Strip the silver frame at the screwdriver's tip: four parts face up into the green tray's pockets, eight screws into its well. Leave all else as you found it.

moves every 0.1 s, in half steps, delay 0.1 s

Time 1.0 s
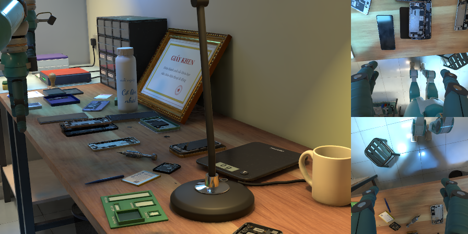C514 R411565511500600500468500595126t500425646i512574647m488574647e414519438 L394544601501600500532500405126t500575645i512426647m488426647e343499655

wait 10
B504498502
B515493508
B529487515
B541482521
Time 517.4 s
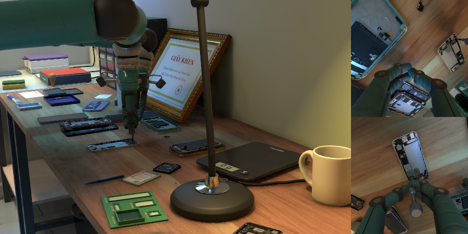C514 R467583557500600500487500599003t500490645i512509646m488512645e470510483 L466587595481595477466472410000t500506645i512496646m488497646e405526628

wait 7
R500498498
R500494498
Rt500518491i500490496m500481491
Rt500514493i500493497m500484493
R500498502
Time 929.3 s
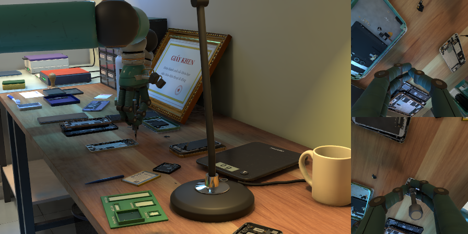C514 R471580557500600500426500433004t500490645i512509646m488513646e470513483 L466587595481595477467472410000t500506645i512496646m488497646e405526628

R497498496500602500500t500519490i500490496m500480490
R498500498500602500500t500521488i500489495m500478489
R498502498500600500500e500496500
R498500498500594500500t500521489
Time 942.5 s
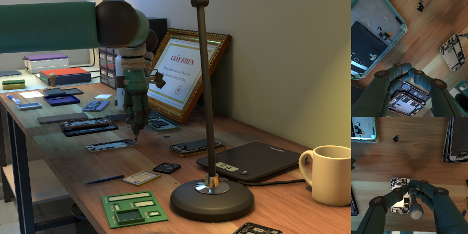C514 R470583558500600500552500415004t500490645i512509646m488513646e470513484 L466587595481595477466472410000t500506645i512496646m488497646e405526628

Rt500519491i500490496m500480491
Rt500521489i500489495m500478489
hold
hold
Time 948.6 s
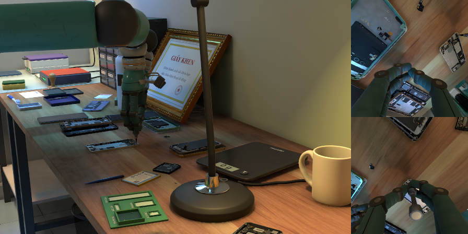C514 R471583557500600500466500406003t500491645i512509646m488513645e470513484 L466587595481595477467472410000t500506645i512496646m488497646e405526628

Rt500521489i500490495m500478489
hold
hold
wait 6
R500500500
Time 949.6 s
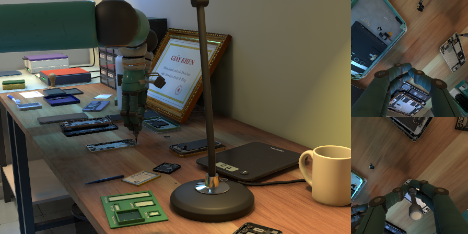C514 R471583557500600500466500406003t500491645i512509646m488513645e470513484 L466587595481595477466472410000t500506645i512496646m488497646e405526628

R500494500
R500486500
R500480500500508500500t500515493i500494498m500482492
R500486498500542500500t500514493i500495498m500483492
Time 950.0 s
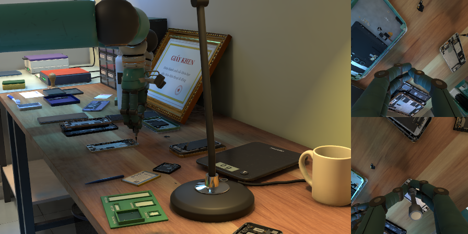C514 R471581557500600500464500407003t500490645i512509646m488513645e470512483 L466587595481595477467472410000t500506645i512496646m488497646e405526628

R500496498500580500500
R499500496500600500500e500494500
R499500496500604500500t500517491i500493497m500481491
R498498498500604500500t500519490i500491496m500480490
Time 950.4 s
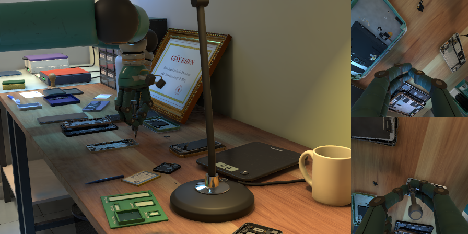C514 R471580557500600500419500441004t500490645i512509646m488513645e470512483 L466587595481595477467472410000t500506645i512496646m488497646e405526628

R498500498500604500500t500521489i500489496m500478490
R498500498500604500500e500496500
R497500496500604500500
R498500498502604500500m500478489
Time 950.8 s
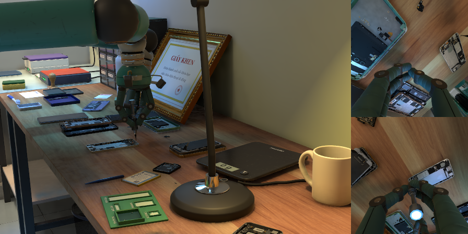C514 R470580556500600500403500522003t500491645i512509646m488513646e470511482 L466587595481595477466472410000t500506645i512496646m488497646e405526628

R498500498500604500500
R496500501500602500500e500496500
R496500501500604500500
R496500501500604500500
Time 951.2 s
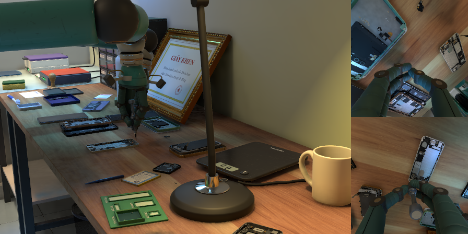C514 R470580556500600500437500578003t500491645i512509646m488513645e470511482 L466587595481595477466472410000t500506645i512496646m488497646e405526628

R498500502500604500500e500496500
R498500502500604500500
R498500502500604500500
R499500504502604500500e499492504
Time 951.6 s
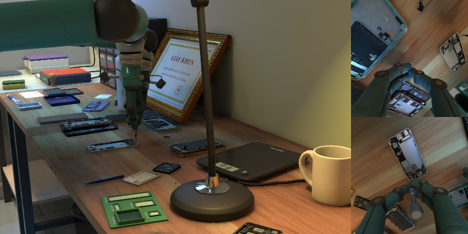C514 R469580556500600500518501598003t500491645i512509646m488513645e470511483 L466587595481595477466472410000t500506645i512496646m488497646e405526629

R499500504502604500500
R501498504500602500500
R500502502500604500500
R501500504500604500500
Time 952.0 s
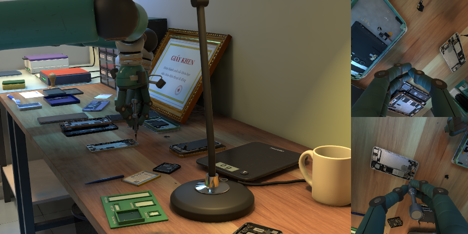C514 R469580557500600500581500558003t500491645i512509646m488513645e470510484 L466587595481595477467472410000t500506645i512496646m488497646e405526628

R501500504500596500500e500498502
R500500502500560500500
R500498500500524500500
Rt500518491i500491496m500480491
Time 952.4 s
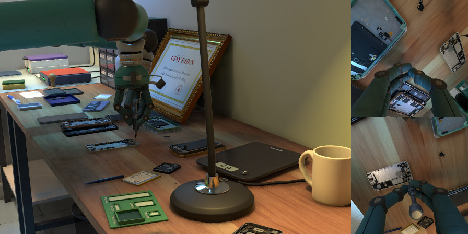C514 R469581558500600500599500516003t500491645i512509646m488513645e470510484 L466587595481595477466472410000t500506645i512496646m488497646e405526629

R500500500t500514493i500495497m500483492
hold
hold
Ri500494498
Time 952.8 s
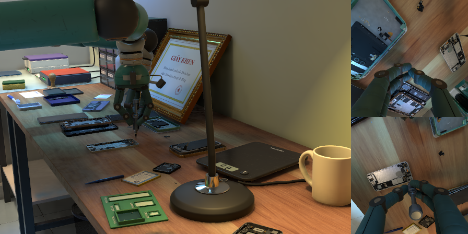C514 R469580558500600500599500515004t500490645i512509646m488513646e470510484 L466587595481595477466472410000t500506645i512496646m488497646e405526629

hold
hold
hold
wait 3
R502500500500544500500
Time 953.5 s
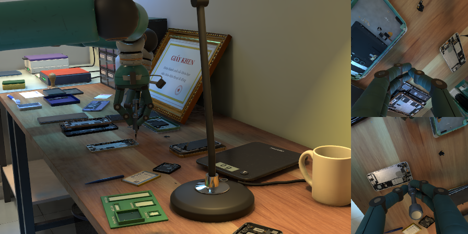C514 R469580558500600500599500515004t500490645i512509646m488513646e470510484 L466587595481595477467472410000t500506645i512496646m488497646e405526629

R502500502500586500500e499494504
R502500502500604498500t500515493i500493497m500482492
R504498501502606498500t500518491i500491496m500480491
R504502499502606500500t500520490i500490496m500479490
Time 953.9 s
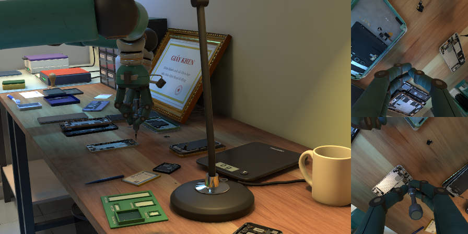C514 R470580558500600499590500457004t500490645i512509646m488513646e470509484 L466587595481595477467472410000t500506645i512496646m488497646e405526628

R504500499500598500500t500521489i500489495m500478489e500496500
R502506500500562500500
R500510502500524500500
R500510500t500518491i500491497m500480491
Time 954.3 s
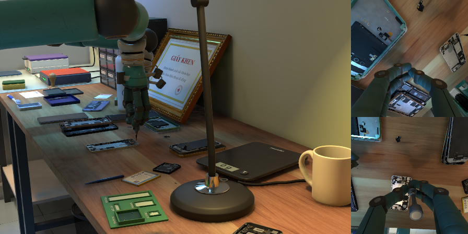C514 R470581558500600500553500415003t500491645i512509646m488513645e470510485 L466587595481595477467472410000t500506645i512496646m488497646e405526628

R500508500t500514493i500495498m500483492
R500506500
R500506500
hold
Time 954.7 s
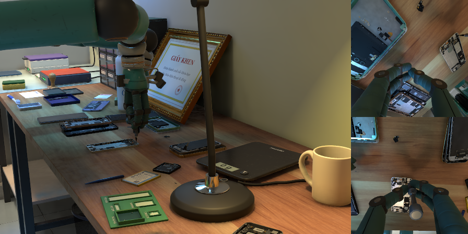C514 R470583558500600500553500415004t500490645i512509646m488513646e470510485 L466587595481595477466472410000t500506645i512496646m488497646e405526628

R500504500
hold
hold
Rt500516492i500492497m500481492
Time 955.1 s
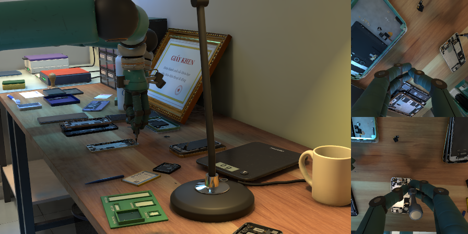C514 R470583558500600500553500415004t500490645i512509646m488513645e470510485 L466587595481595477467472410000t500506645i512496646m488497646e405526628

Rt500519490i500490496m500480490
Rt500521489i500489495m500478489
hold
hold
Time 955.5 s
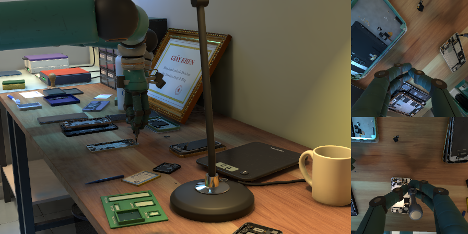C514 R470583558500600500553500415003t500491645i512509646m488513645e470510485 L466587595481595477467472410000t500506645i512496646m488497646e405526628

hold
hold
hold
hold
R500502500500470500500
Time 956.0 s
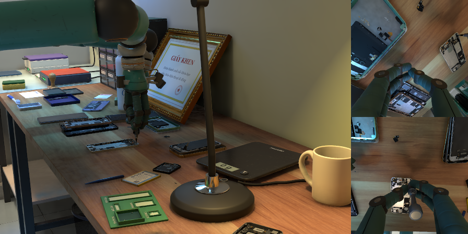C514 R470583558500600500553500415003t500491645i512509646m488513645e470511485 L466587595481595477466472410000t500506645i512496646m488497646e405526628

R500502500500436500500
R498502500500412500500e500500500
R496502501500398500500
R498502498500392500500
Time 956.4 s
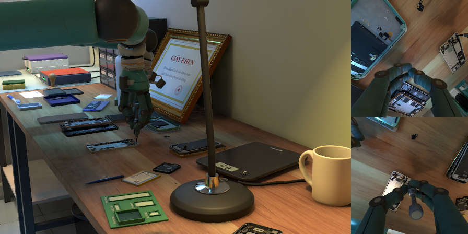C514 R470583558500600500591500459003t500491645i512509646m488513645e470511485 L466587595481595477466472410000t500506645i512496646m488497646e405526628

R498502498498392500500e500498500
R497502496498392500500
R497502496500390500500
R499502496500390500500
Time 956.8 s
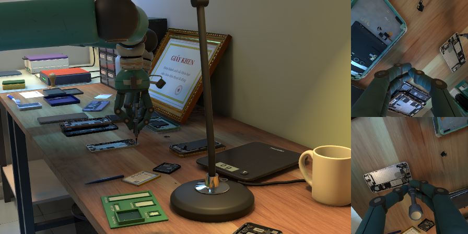C514 R469583558500600500593500537003t500491645i512509646m488513645e470511484 L466587595481595477467472410000t500506645i512496646m488497646e405526628

R499502496500392500500e500498500
R499502496498392500500
R499502496498392500500
R499502496500392500500
